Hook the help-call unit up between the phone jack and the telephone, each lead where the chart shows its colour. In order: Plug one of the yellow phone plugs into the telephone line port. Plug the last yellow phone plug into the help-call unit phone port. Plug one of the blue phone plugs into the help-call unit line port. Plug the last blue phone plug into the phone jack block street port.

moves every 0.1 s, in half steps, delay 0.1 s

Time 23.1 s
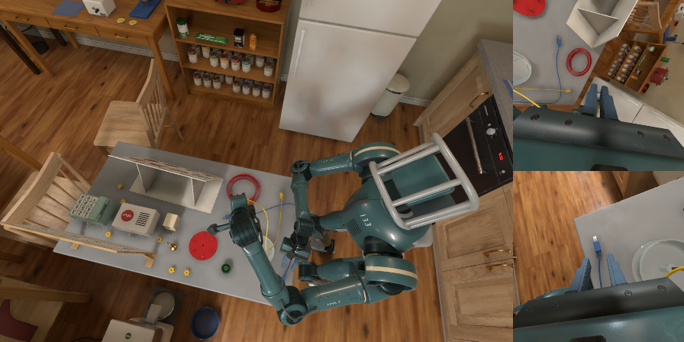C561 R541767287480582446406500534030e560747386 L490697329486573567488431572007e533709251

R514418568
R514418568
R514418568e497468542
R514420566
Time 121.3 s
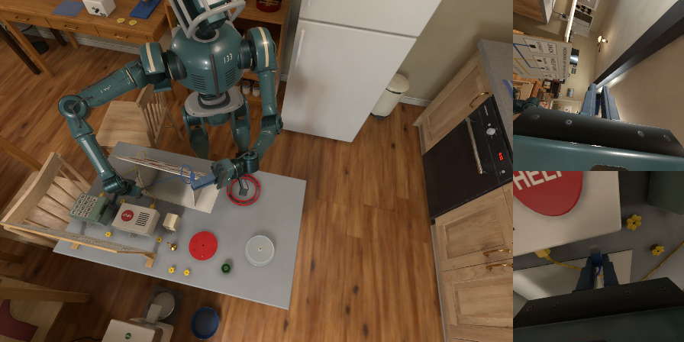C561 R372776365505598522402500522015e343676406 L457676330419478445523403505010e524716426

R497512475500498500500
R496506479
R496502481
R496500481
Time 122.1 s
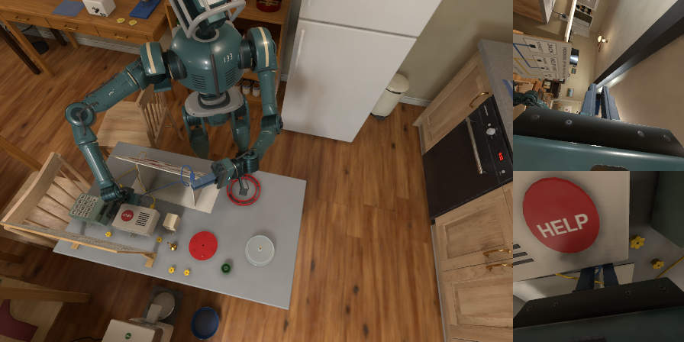C561 R371779358505597523402500520015e349679400 L457675331419478445523403505010e524716426

R492500479
R494500485
R495500491
R498500498
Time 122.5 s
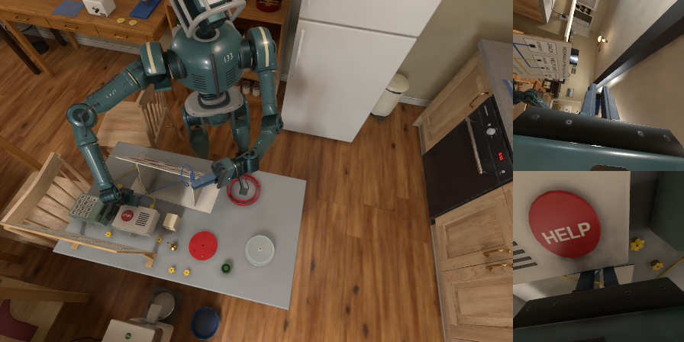C561 R371779357505597524402500520015e350679400 L457675331419478445523403506010e524716426

R500500504
hold
hold
hold
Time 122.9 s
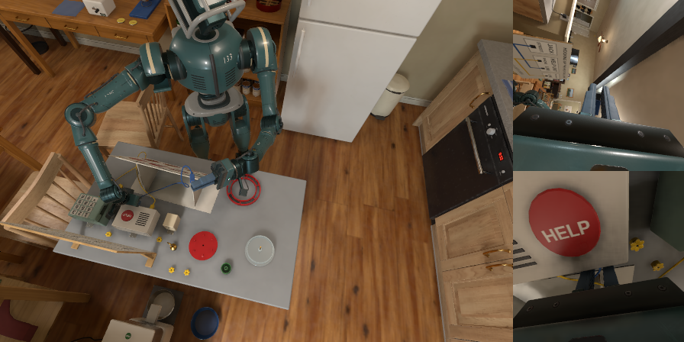C561 R371779357505597522402500521015e349678400 L457676330419478445523403505010e524716426

R500498504
hold
hold
hold
hold
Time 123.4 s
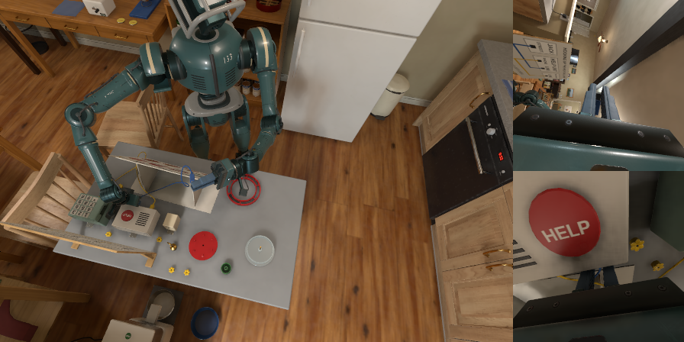C561 R371779357505598522402500521015e349678401 L457676330419478445523403505010e524716426

hold
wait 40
R499498506500500500519
hold
hold
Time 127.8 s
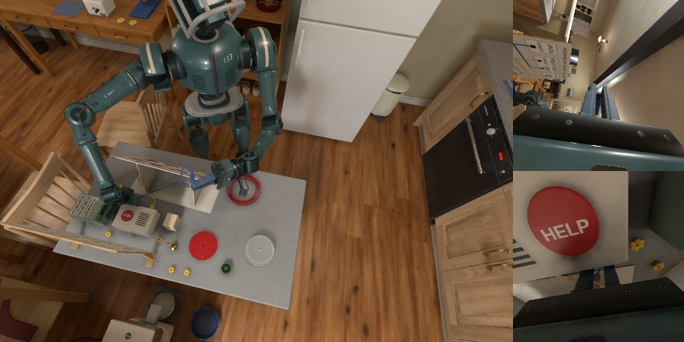C561 R370779357505597522402500521022e348678401 L457676330419478445523403505010e524716426

R500500500
hold
R500492500
R500478500500500500506
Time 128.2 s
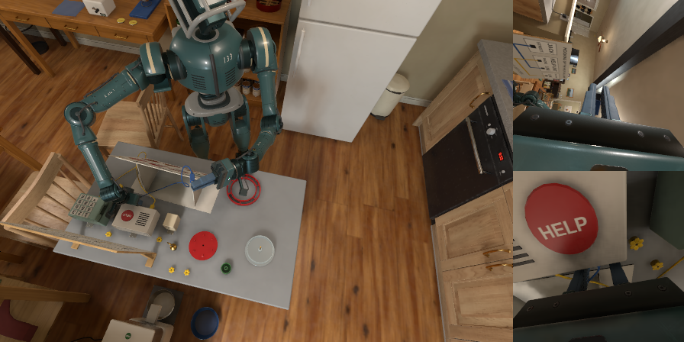C561 R370779358505598522402500521034e348678401 L457676330419478445523403505010e524716426

R504458498500500498500
R513440495501500494500
R525428491501498488500
R538422484500496482500
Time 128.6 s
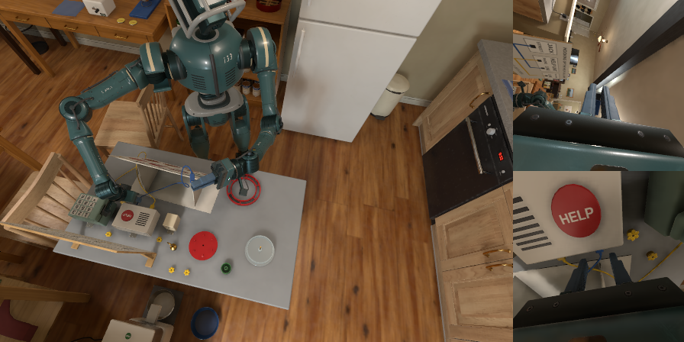C561 R372768357508597522402503520040e345675404 L457676330419478445523403505010e524716426

R551418478499494476500
R559416475500492470500
R564416473500492468500
R566416471500492468500e510484487
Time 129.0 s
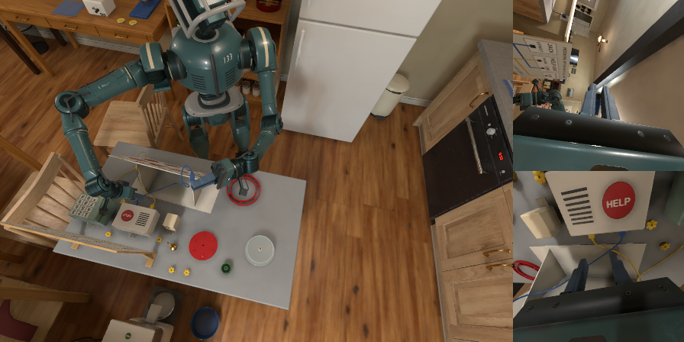C561 R384750352525594522404522515040e343671406 L457676330419478445523403505010e524716426

R566416471500492468500e516484484
R566416471500492466500e516486484
R564416473500492466500
R563418475500492466500
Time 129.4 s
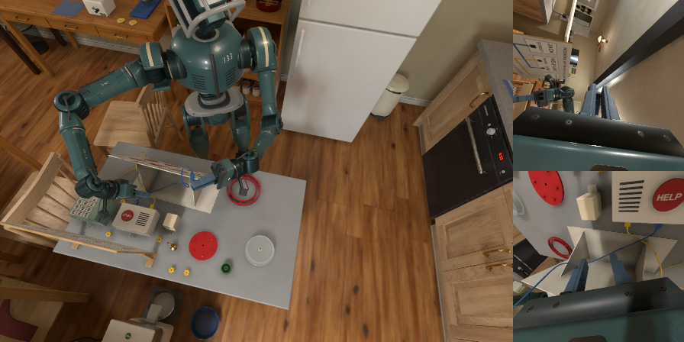C561 R398731346547585524412546509040e346668403 L457676330419478445523403505010e524716426

R565420479500492466500
R565422481500492466500
R561424481500492466500
R561422481500492464500
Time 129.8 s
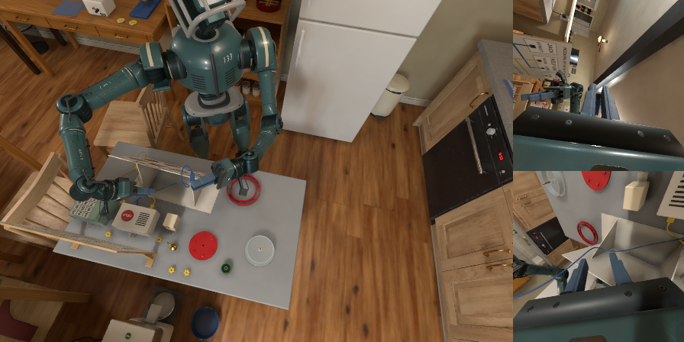C561 R412713342565571527426567503040e350667398 L457676330419478445523403505010e524716426

R563420481498492464500
R562422483498494466500
R560422483500494466500
R560420483500492464500e539492472
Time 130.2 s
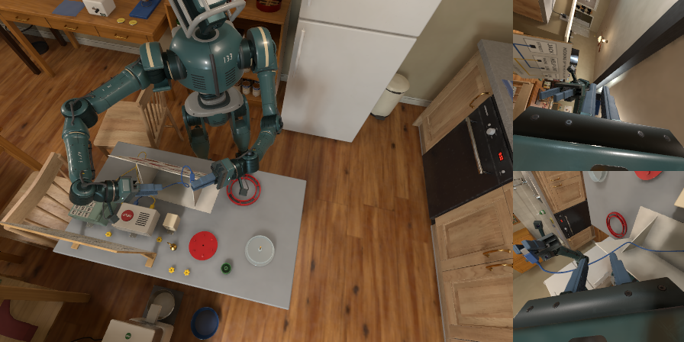C561 R425696338580551531446584499040e356667393 L457676330419478445523403505010e524716426

R558422483498492466500e542492471
R556424482498492468500
R548436486499494472500
R535450490500496480500
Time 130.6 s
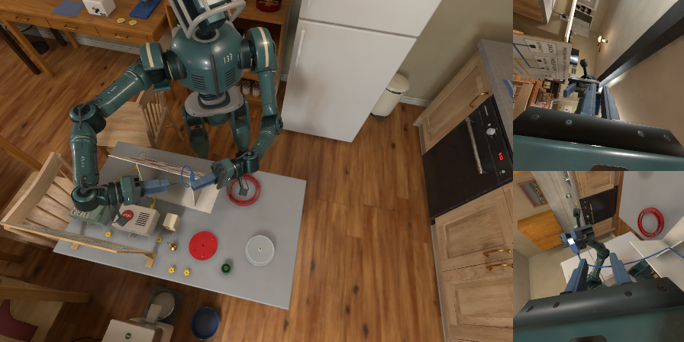C561 R437679335588530537470595495040e365666387 L457676330419478445523403505010e524716426

R523466493499498488500
R513482495
R506494499500500498500
R502498500
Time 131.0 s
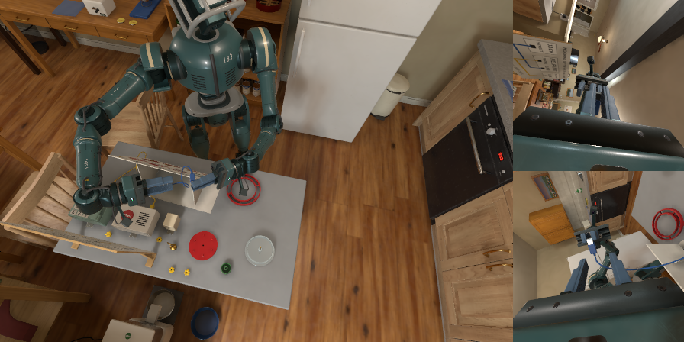C561 R442672334590523538477597495040e371666385 L457676330419478445523403505010e524716426

hold
hold
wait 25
R510500503500500500492
R519500510500498500500
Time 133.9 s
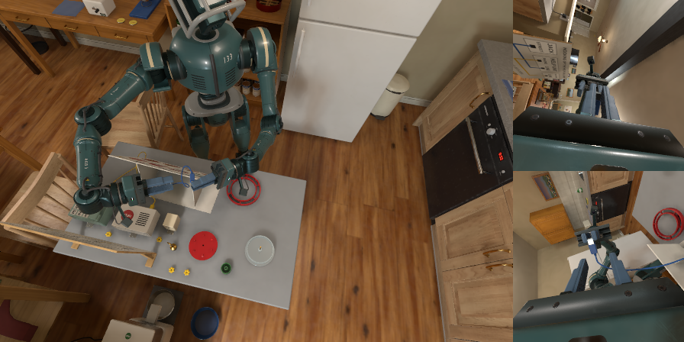C561 R442672334590523538477597495038e371666385 L457676330419478445523403505010e524716426

R530500516
R540500521498498500500
R542500521498496498500
R540500521
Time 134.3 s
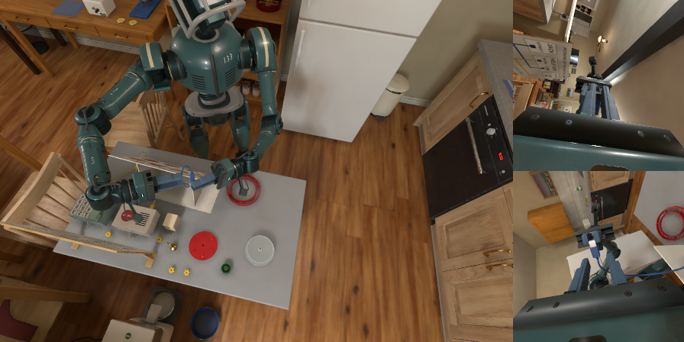C561 R449672337589523539477597494032e370666385 L457676330419478445523403505010e524716426

R534504518
R527504513498500500500
R515504508
R509504505500500500468
